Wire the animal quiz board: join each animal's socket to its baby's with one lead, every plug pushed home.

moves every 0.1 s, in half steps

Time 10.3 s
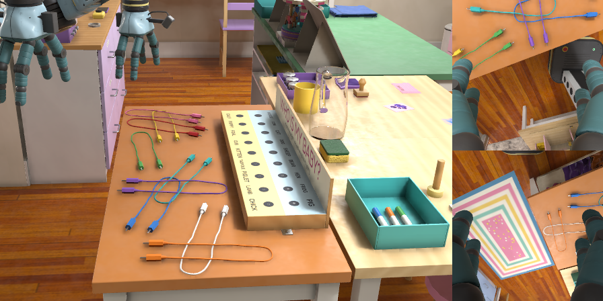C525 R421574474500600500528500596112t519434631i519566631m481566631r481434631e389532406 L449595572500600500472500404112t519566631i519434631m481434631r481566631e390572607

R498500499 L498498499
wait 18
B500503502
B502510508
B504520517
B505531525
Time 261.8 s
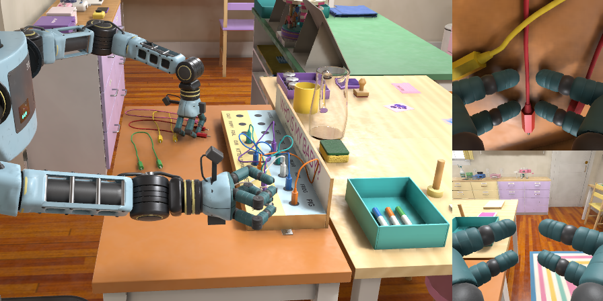C525 R526617460599500510510500401019t519482609i519518609m481518609r481482609e399598435 L474675651500600500534500594012t519514608i519486608m481486608r481514608e403603674

Lt500496501i500504501m500504501r500496501
Lt500496501i500504501m500504501r500496501
Lt500496501i500504501m500504501r500496501
Lt500496501i500504501m500504501r500496501
Lt500496501i500504501m500499501r500501501
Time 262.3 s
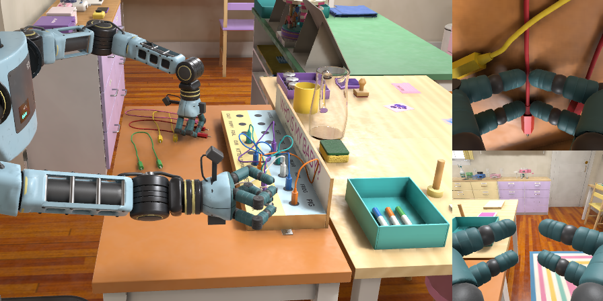C525 R526617460599500510510500401019t519482609i519518609m481518609r481482609e399598435 L474675651500600500534500594000t519508608i519492608m481491608r481510608e403603674

Lt500496501i500504501
Lt500496501i500504501
Lt500496501i500504501
Lt500500501i500500501
Lt500498498i500504497m500504498r500496498
Lt500496496i500507494m500508495r500492495
Lt500494495i500510493m500510493r500490493
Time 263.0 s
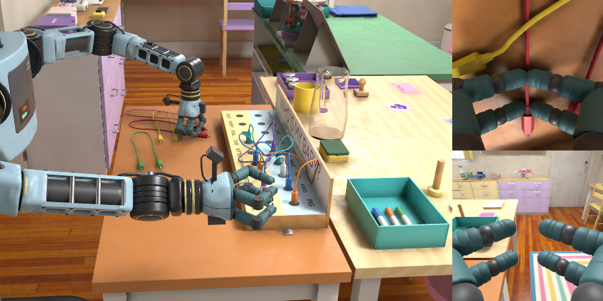C525 R526617460599500510510500401019t519482609i519518609m481518609r481482609e399598435 L474675651500600500534500594000t519506608i519493608m481491608r481509608e404603674

Lt500494496m500509494r500491494
Lm500508495r500492495
L499504502
L499498502
L499488502
L496472501
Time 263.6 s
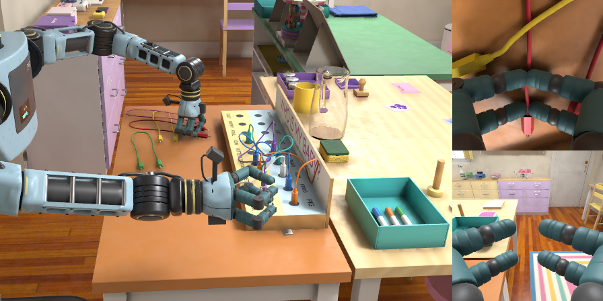C525 R526617460599500510510500401019t519482609i519518609m481518609r481482609e399598435 L474675651500600500534500594000t519505608i519493608m481492607r481508607e403603674

L498452501t500495497i500508495m500506496r500494496
L496450499t500497498i500505497m500504498r500497498
L498464501t500497499i500504498m500503499r500498499
L498482501500498500500
hold
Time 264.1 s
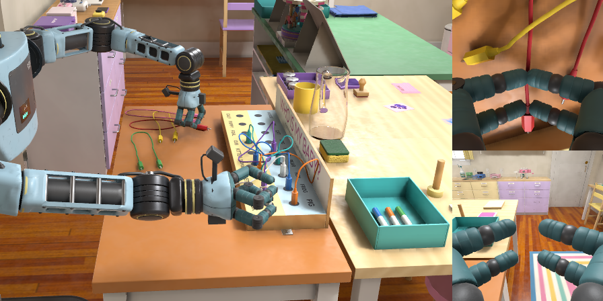C525 R526616460599500510510500401019t519482609i519518609m481518609r481482609e399598435 L474668651500600500534500594000t519506609i519493609m481491608r481509608e402601675

Lr500496498
hold
L498492501502502499500t500496497i500506496m500505497r500495497
Re502502501 L499452498507510496500e498478501
L501408498514522492500m500506496r500495496e496462501
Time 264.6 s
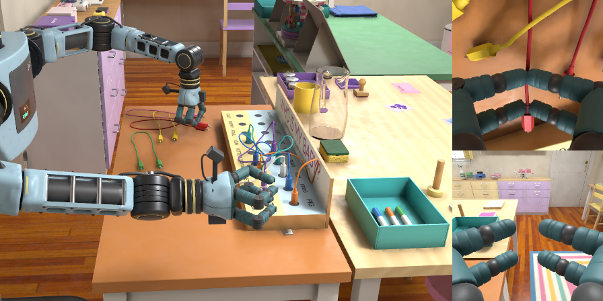C525 R526617460599500510510500401019t519482609i519518609m481518609r481482609e399598435 L475664651501600502535498593000t519506609i519493609m481491608r481509608e402600675

L505386495525536485500i500507496
L511390493535548483500t500495497i500507495r500494496
L519404493538554480500t500494496i500509494m500507495r500493495
L528416490540558481500t500493495i500510493m500509494r500491494
L536426488540558481500t500493494i500511491m500510492r500490492
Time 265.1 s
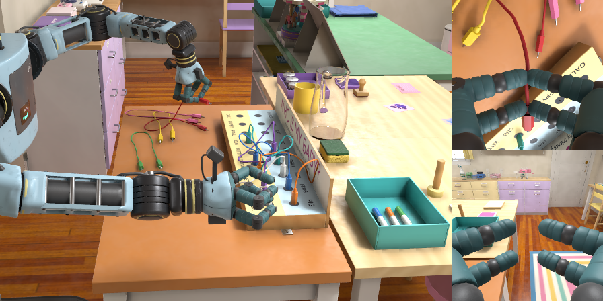C525 R526617460599500510510500401019t519482609i519518609m481518609r481482609e399599434 L479643650518596522563471572000t519505609i519493609m481492608r481508608e401592675

L544434486543558482500t500492494
L548440485543558482500t500493495i500510493m500507495r500493495
L552446484543560484500i500510492m500508494r500492494
L554454484543560484500i500511492e518478483
L554460484543560484500t500492494i500512491m500509493r500491493
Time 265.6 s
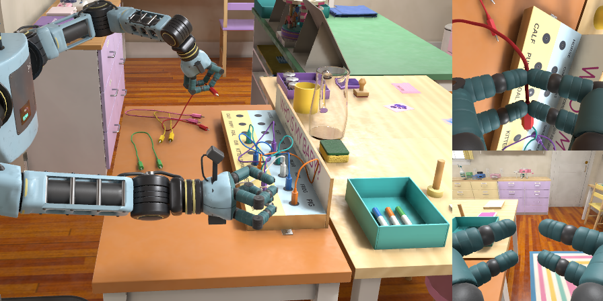C525 R526617460599500510510500401019t519482609i519518609m481518609r481482609e399599434 L488632647539585536579449534000t519505609i519493609m481493608r481507607e405588672

L554468484543558484500
L551474482543558484500t500492493i500513490m500510492r500490492
L551482482545556484500t500491493
L549488483545556484500i500514489m500511491r500489492
L547494483547554483500t500491492r500489491
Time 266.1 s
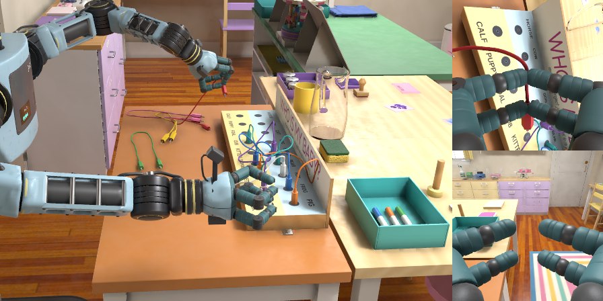C525 R526617460599500510510500401019t519482609i519518609m481518609r481482609e399599434 L501626643565565539575438478000t519505609i519494609m481493608r481507608e406586671

L545500482549554483500
L545502482549554483500
L542504480551552480500
L542504480553548480500
L538504480554546477500e507508496
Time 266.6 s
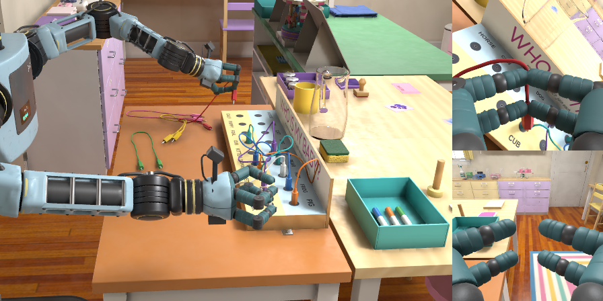C525 R526617460599500510510500401019t519482609i519518609m481518609r481482609e399599434 L511626639585542532552446433000t519505609i519494609m481493608r481507608e407588671

L537504482556544477500
L533504483558542476500
L526508487560538476500
L518512489560534476500
L511522493561530473500
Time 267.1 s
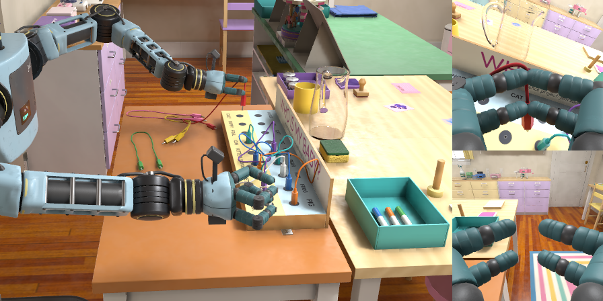C525 R526617460599500510510500401019t519482609i519518609m481518609r481482609e399599434 L518627636597517519523474406000t519505609i519494609m481493608r481507608e408591670

L506536498561524473500
L500568500548518479500
L498592501533512485500
L498580499t500493494i500510492m500508494r500492494
Lt500495497i500507495m500504497r500496497
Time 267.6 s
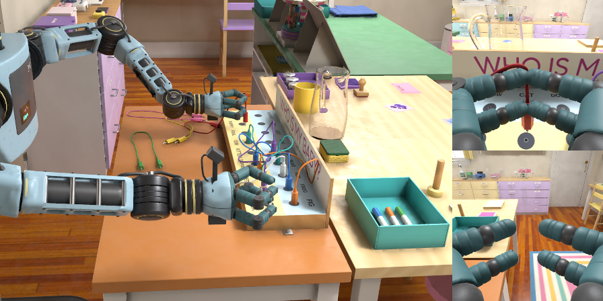C525 R526617460599500510510500401019t519482609i519518609m481518609r481482609e399599434 L519639635599501511511499401000t519505609i519494609m481493608r481507608e411600669

hold
L496502501502500499500
hold
hold
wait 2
L498504501
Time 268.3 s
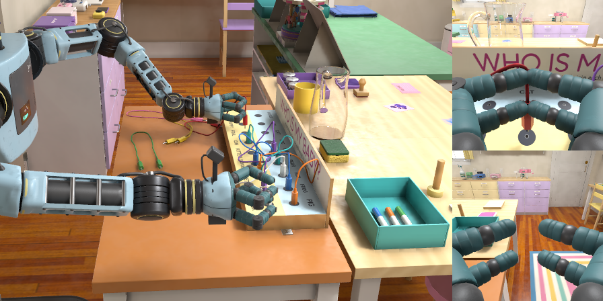C525 R526617460599500510510500401019t519482609i519518609m481518609r481482609e399599434 L519642635599500511511500401000t519505609i519493609m481493608r481507608e412601668

L499512502
L501516502
L501514504
L502510501
L502510501
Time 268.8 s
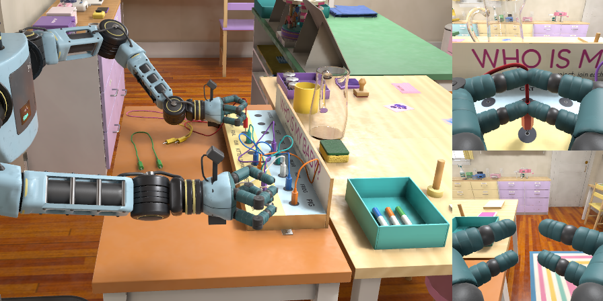C525 R526617460599500510510500401019t519482609i519518609m481518609r481482609e399599434 L519644635599500511511500401000t519505609i519493609m481493608r481507608e412602668

L502510501
L502510501
L502510501
L500510500
L498512501
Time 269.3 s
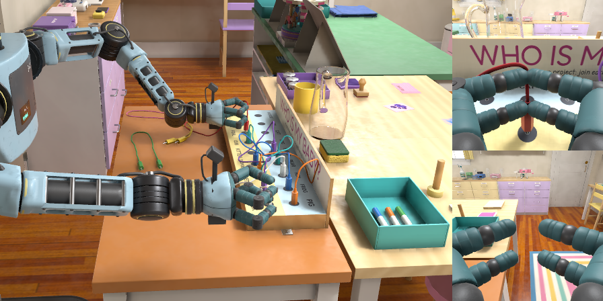C525 R526617460599500510510500401019t519482609i519518609m481518609r481482609e399599434 L520646635599500511511500401000t519505610i519493609m481493608r481507608e413604667

L496514499t500495496m500505497r500495497
L496516501t500494495i500509493m500507495r500494495
L496518501t500493494i500510492m500508494r500492494
L496522501t500492494i500512491m500509493r500491493
L498526501t500491493i500513490m500510492r500490492e503522495
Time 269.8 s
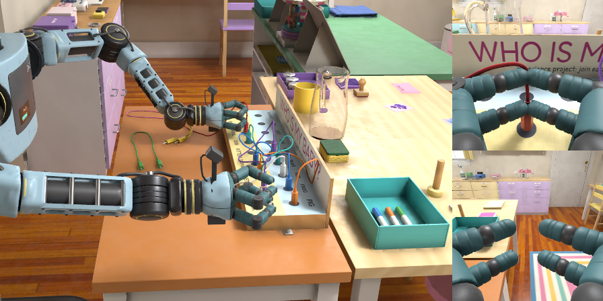C525 R526616460599500510510500401019t519482609i519518609m481518609r481482609e399599434 L520648635599500511511500401000t519505609i519493609m481493608r481507608e414605666

L499526502t500490492i500514488m500512491r500489491e499522498
L499526502
hold
hold
hold
L501512502m500512490
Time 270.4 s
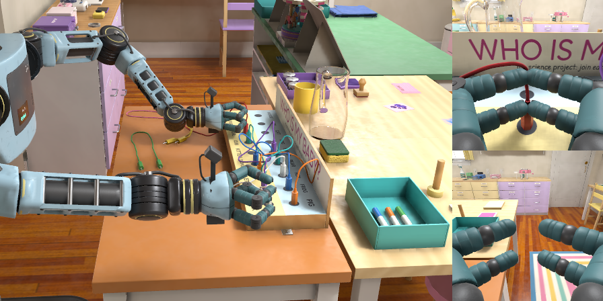C525 R525616460599500510510500401019t519482609i519518609m481518609r481482609e399599435 L519649635599499511511500401000t519505609i519494609m481493608r481507608e414607666

L501500502t500491492
L501498502t500496495i500508492m500507494r500493494
Lt500505498i500498497m500497498r500503498
Lt500511500i500490500m500490501r500509501
Lt500512501i500488501m500489502r500511502
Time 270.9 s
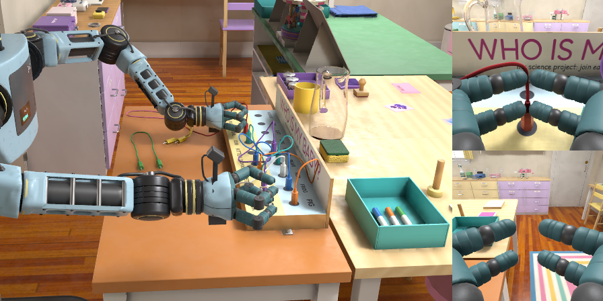C525 R526617460599500510510500401019t519482609i519518609m481518609r481482609e399600435 L520649635599500511511500401006t519512608i519489608m481489607r481511607e413606667

Li500490502m500489503r500511503
Lt500504500m500495501r500505501
Lt500501500m500499500
Lr500499500
Lm500501500
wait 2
L487496499t500501500i500499500m500499500r500501500
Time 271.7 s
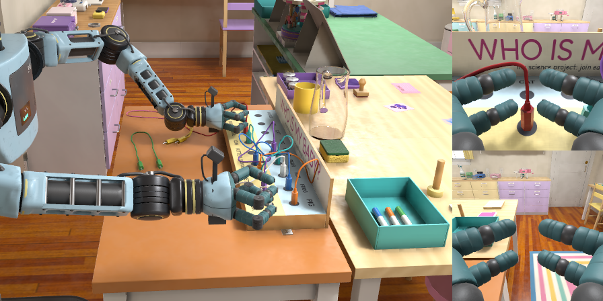C525 R526617460599500510510500401019t519482609i519518609m481518609r481482609e399600434 L520649635599500511511500401020t519518609i519482609m481482609r481518609e413606667

L477494498t500502500i500498500m500498500r500503500
L465490495
L461484494t500501500i500499500m500499500r500501500
L463470491
L467452492498502499500i500501500
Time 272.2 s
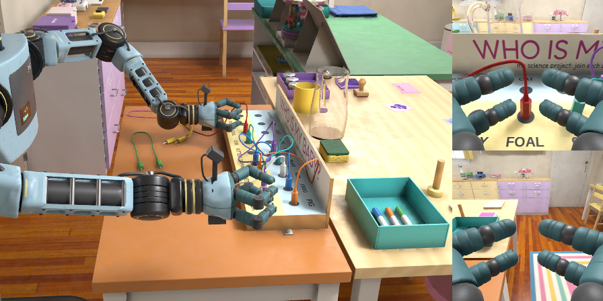C525 R526617460599500510510500401019t519482609i519518609m481518609r481482609e399600434 L514647634599500511511500401023t519520609i519480609m481481609r481520609e410605670

L478432495492516500500t500497499i500505498m500504498r500496498
L486420502484532500500t500499500i500501500m500501500r500499500
L490426509477546506500t500496498i500506497m500506497r500494497
L486444516473556514500t500499500i500501500m500500501r500500501
L479466522474556526500i500499501
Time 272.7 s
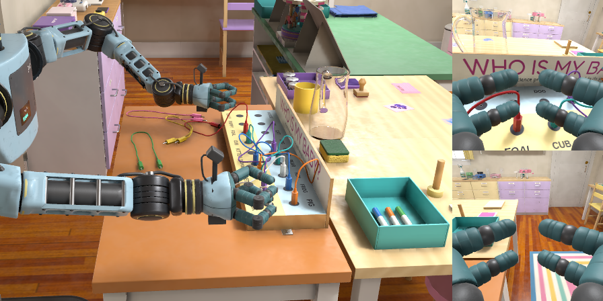C525 R526617460599500510510500401019t519482609i519518609m481518609r481482609e399600434 L511633634599503489490489401016t519517608i519485608m481484607r481516607e398600678

L472482526477552537500t500501501
L465492530482544548500i500498501
L459496532486536556500
L450496530488526565500e464476512
L445494525490518571500e476462504
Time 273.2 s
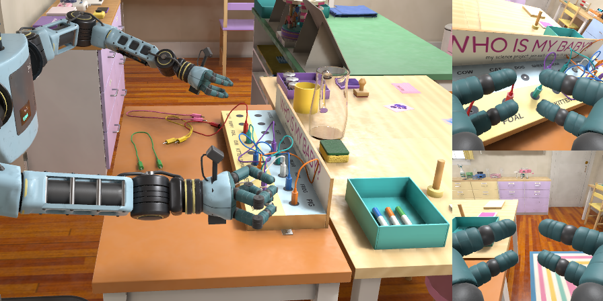C525 R526617460599500510510500401019t519482609i519518609m481518609r481482609e399599434 L504631638586529458467468411019t519518609i519482609m481483609r481518609e385598683

L437494521493506576500e484460502
L432494516498496577500e491458498
L426494509502488576500
L423494506504480576500
L419494501505472575500
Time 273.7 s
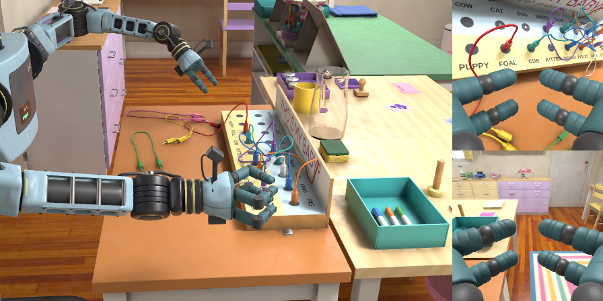C525 R526617460599500510510500401019t519482609i519518609m481518609r481482609e399599434 L490631641561566458489454412019t519518609i519482609m481483609r481518609e382591683

L416494495509466572500
L413496492512462569500
L414498490513458565500
L420502488516454562500
L431508489520452559500
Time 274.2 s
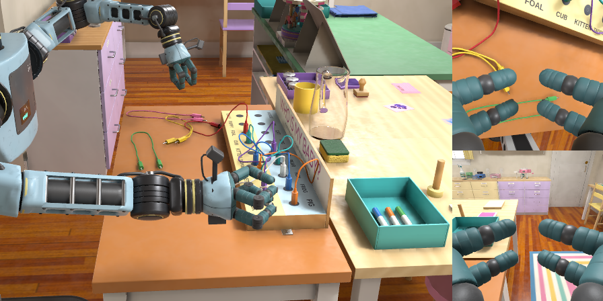C525 R526617460599500510510500401019t519482609i519518609m481518609r481482609e399599434 L473631640533591475533465412019t519518609i519482609m481483609r481518609e383584682

L446518490523450556500
L461532492524448552500
L476564494524452543500e566490470
L486588495521462532500e564510475
L493576498513476519500
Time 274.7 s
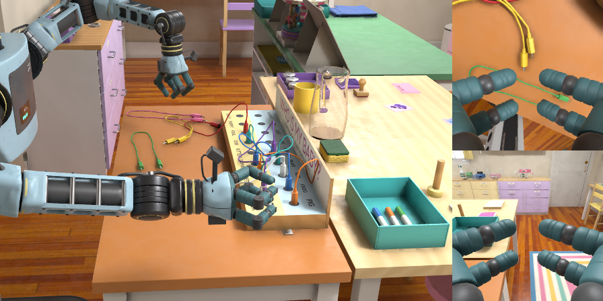C525 R526617460599500510510500401019t519482609i519518609m481518609r481482609e399599435 L464638639506600495566492425019t519518609i519482609m481483609r481518609e394579676

hold
L496514499
hold
hold
L498500501500500500500
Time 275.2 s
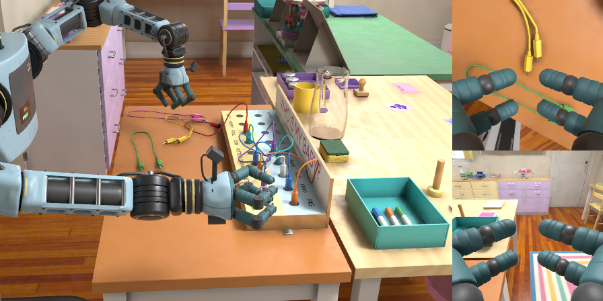C525 R526617460599500510510500401019t519482609i519518609m481518609r481482609e399599434 L464646638500600500572500430019t519518609i519482609m481483609r481518609e397581675

L503496510501512502500
L511488526502532501500
L525484553504552501500
L539488585504562501500
L550494609504564501500
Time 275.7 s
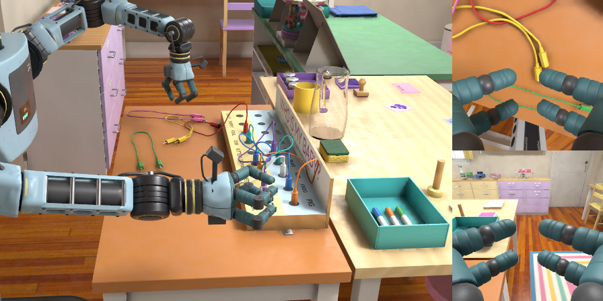C525 R526617460599500510510500401019t519482609i519518609m481518609r481482609e399599434 L468644648499600502550502414019t519518609i519482609m481483609r481518609e398581675

L558498623504562501500
L559500627504562501500
L558498625506562500500
L551510613506562500500
L541532591506562500500
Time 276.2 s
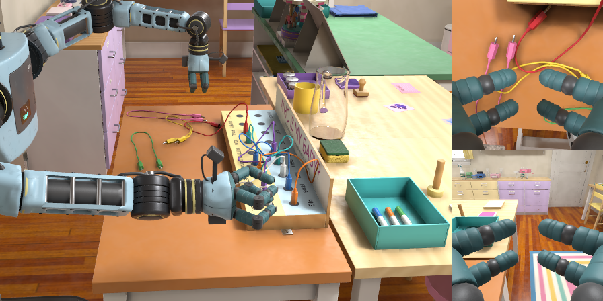C525 R526617460599500510510500401019t519482609i519518609m481518609r481482609e399599434 L479644670499600504513504401019t519518609i519482609m481483609r481518609e403584673

L527542561506552500500
L515532533504534499500
hold
hold
hold
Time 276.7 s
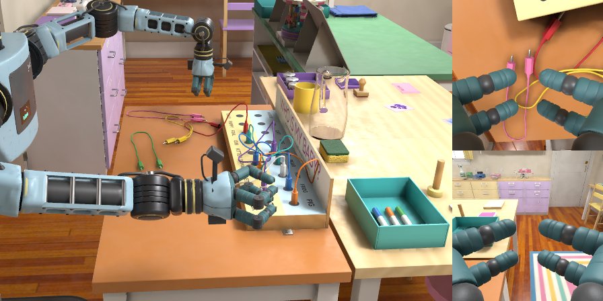C525 R526617460599500510510500401019t519482609i519518609m481518609r481482609e399599434 L483650678501600507490507401019t519518609i519482609m481483609r481518609e406588671

hold
L500524500496502486500e483504513
L502548501493504473500
L505566503490504461500
L505572503486504456500
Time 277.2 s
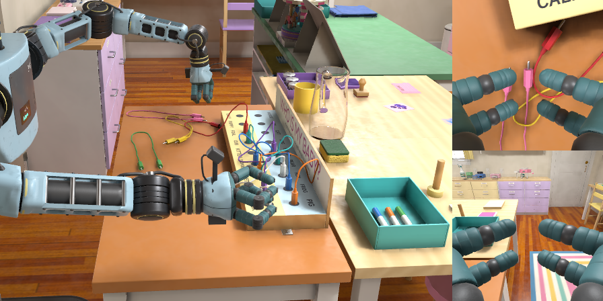C525 R526617460599500510510500401019t519482609i519518609m481518609r481482609e399599434 L484657678514599503489505401019t519518609i519482609m481483609r481518609e402589675

L505574503486504454500
L505572503486504456500
L502564501490502470500
L500554500493502483500
L499534498
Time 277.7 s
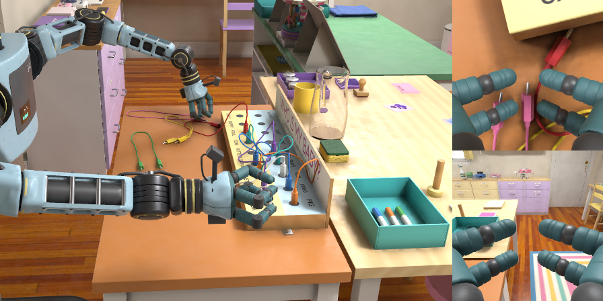C525 R526616460599500510510500401019t519482609i519518609m481518609r481482609e399599434 L486671678536593495487500401019t519518609i519482609m481483609r481518609e393596680

L498518499
hold
Lt500495500i500505500m500504501r500495500
hold
Lt500495500i500505500m500504501r500495500
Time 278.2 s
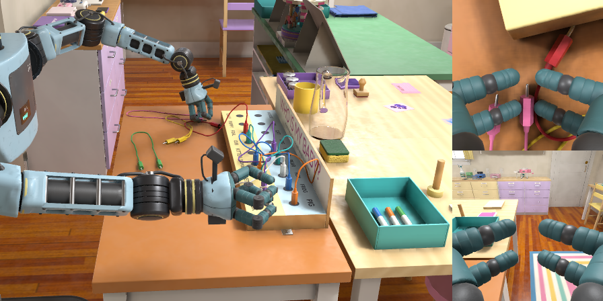C525 R526617460599500510510500401019t519482609i519518609m481518609r481482609e399599434 L486672678536593495487500401011t519514609i519486609m481487608r481514609e393597680

Lt500495500i500505500m500504501r500495500
Lt500495500i500505500m500499501r500495500
Lt500495500i500505500r500500499
Lt500495500i500505500r500501499
Lt500495500i500505500m500499500r500501499
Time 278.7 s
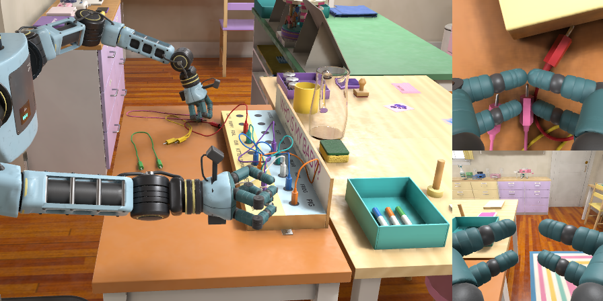C525 R526617460599500510510500401019t519482609i519518609m481518609r481482609e399599434 L486672678536593495487500401000t519507609i519492609m481486609r481513609e393597680

L498500501t500495500i500505500
L498492501t500495500i500505500
L496482501t500495499i500506499
L482478501499502498500t500497498i500505498
L466482503499506498500t500496496i500506495m500503498r500496498
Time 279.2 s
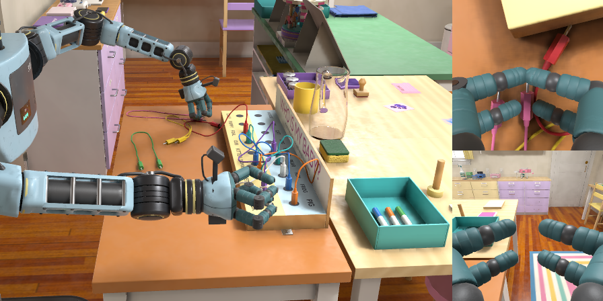C525 R526617460599500510510500401019t519482609i519518609m481518609r481482609e399599434 L485670678537593495487500401000t519505611i519493612m481486609r481513609e392597681

L451488503499508498500t500494495i500509492m500507496r500493496
L445496504500508500500t500492493i500512489m500510494r500490494
L443498505500508500500t500495494i500511491m500507496r500494496
L443500505500508500500t500499497i500505496m500499501r500501501
L443498503500508500500t500500498i500503497m500496503r500504503
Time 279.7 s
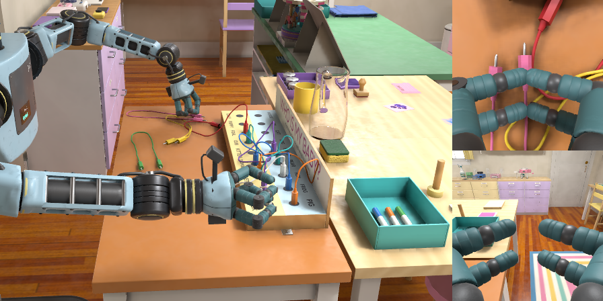C525 R526617460599500510510500401019t519482609i519518609m481518609r481482609e399599434 L475669679537593493482500402000t519505609i519494610m481493605r481506605e380598684

L443498503500508500500
L443498503499508502500i500502497
L447502504499508502500t500499499
L461510502
L478520502500504500500t500500499i500502498
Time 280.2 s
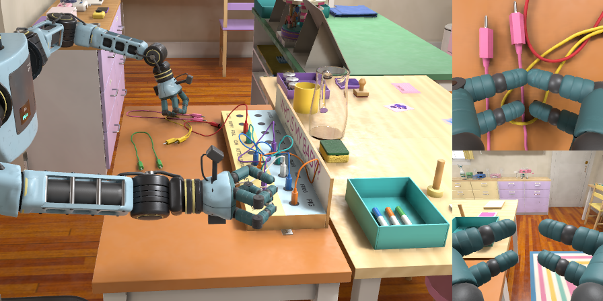C525 R526616460599500510510500401019t519482609i519518609m481518609r481482609e399599434 L464669680536593491476500403000t519506609i519493609m481489608r481509608e370601686

L490518501t500503500i500498499m500499501r500502501
Lt500510500i500491500m500495501r500505501
Lt500513500i500487500m500493501r500508501
hold
Lt500505500
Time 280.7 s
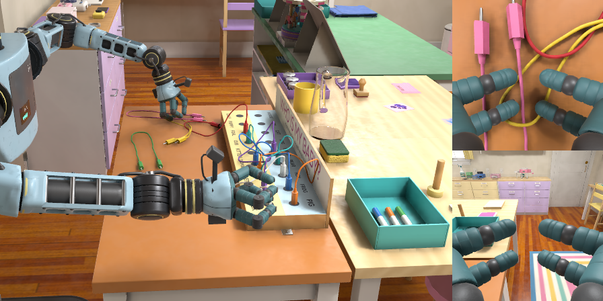C525 R526617460599500510510500401019t519482609i519518609m481518609r481482609e399599435 L463671680536593491475500403021t519519609i519482609m481483609r481516609e369601686

L500496500i500498500
L500482500
L499462498501500502500t500499500
L500440494503500510500i500501500
L501424487506500521500
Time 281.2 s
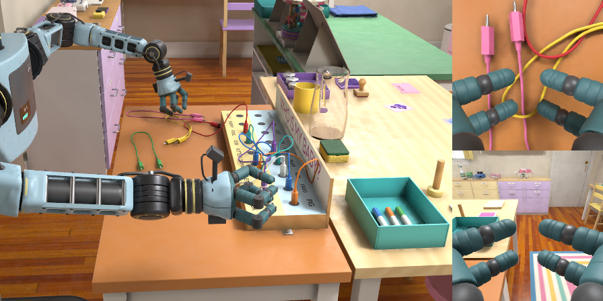C525 R526616460599500510510500401019t519482609i519518609m481518609r481482609e399599435 L463665680534594492475500403021t519518609i519481609m481482609r481518609e369601686

L504416482508500529500t500499500i500501500e550468493
L504418482509500533500i500501500e560458490
L503438487e545466492
L500464492504500514500e530480494
hold
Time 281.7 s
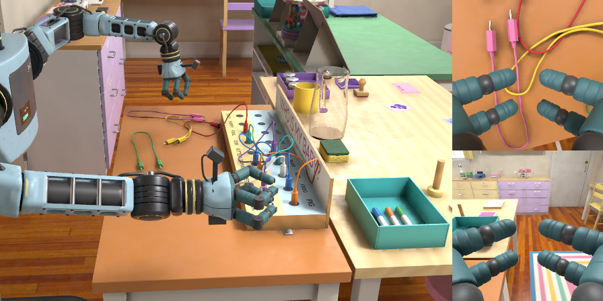C525 R526617460599500510510500401019t519482609i519518609m481518609r481482609e399599434 L464653677518598496475500403019t519518609i519482609m481482609r481518609e377595685

hold
hold
hold
L516518506498496492500i500501499m500501499r500499499
L534538510496494486500t500497499i500505498m500505498r500495498
L547554514497490480500t500499500i500502500m500501500r500499500
